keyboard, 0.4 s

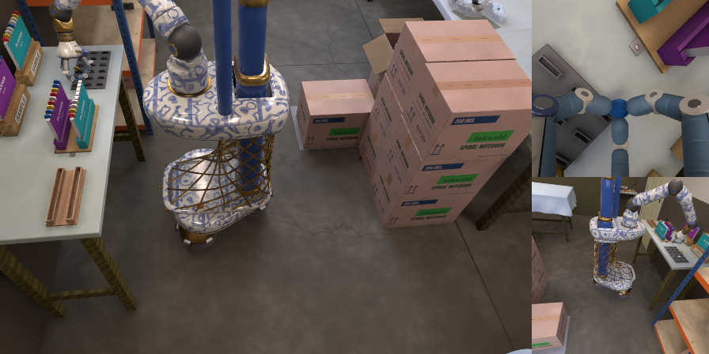R -680 1095 1243, 3 90 -42, -88 -18 -44, 18, tips 0 -18 132, 14 8 132, -14 8 131. Base. Camera 1915, 4 80 59, 100 -6 0

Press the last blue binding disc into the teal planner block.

> d11 r4 s9 k8 q6 j1 x15 index 1 0 0 middle -1 0 1
